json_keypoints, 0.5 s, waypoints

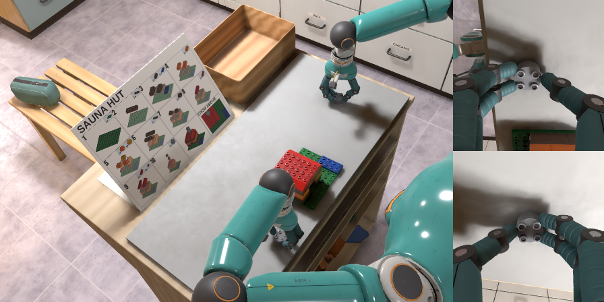R 493 -294 896, 0 -1 -100, 96 28 -1, 22, tips 0 -20 145, 12 19 146, -12 19 146. L 369 185 896, 0 0 -100, 100 2 0, 26, tips 0 23 145, 12 -21 147, -12 -21 147. Base. Camera 46 583 1951, 45 -40 -80, -77 -63 -13
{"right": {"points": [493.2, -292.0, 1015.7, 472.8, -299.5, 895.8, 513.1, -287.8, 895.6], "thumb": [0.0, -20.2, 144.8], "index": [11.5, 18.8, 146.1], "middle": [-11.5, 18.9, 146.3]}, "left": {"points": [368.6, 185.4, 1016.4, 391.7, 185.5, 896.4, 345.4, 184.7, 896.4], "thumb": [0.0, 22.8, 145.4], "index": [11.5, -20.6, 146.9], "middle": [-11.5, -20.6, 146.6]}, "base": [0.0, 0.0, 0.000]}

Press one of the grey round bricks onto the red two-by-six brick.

{"right": {"points": [493.2, -292.0, 1015.6, 479.8, -297.5, 895.7, 506.2, -289.8, 895.6], "thumb": [0.0, 3.0, 134.8], "index": [11.5, 0.0, 138.3], "middle": [-11.5, -1.8, 137.5]}, "left": {"points": [390.1, 150.0, 1063.5, 403.3, 150.6, 943.4, 376.1, 149.9, 943.5], "thumb": [0.0, -3.7, 134.1], "index": [11.5, 0.1, 138.8], "middle": [-11.5, -1.4, 139.5]}, "base": [-0.1, 0.1, 0.000]}
